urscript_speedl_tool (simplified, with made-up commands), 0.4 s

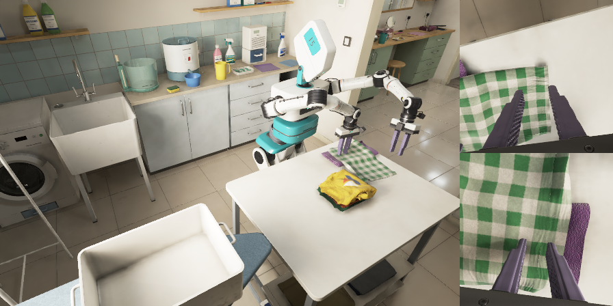R 634 910 1284, 0 100 0, -95 0 -31, 31. L 861 828 1165, -9 98 -20, 39 -15 -91, 38. Base. Camera 952, -1 57 82, 100 3 0

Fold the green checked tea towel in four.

right: speedl(in_tool([-0.001, -0.001, 0.032, 0.00, 0.00, 0.00]), a=5)
right: rq_move(193)
left: speedl(in_tool([0.000, 0.000, 0.000, 0.00, 0.00, 0.00]), a=5)
left: rq_move(178)
set_base([0.000, 0.000, 0.000])
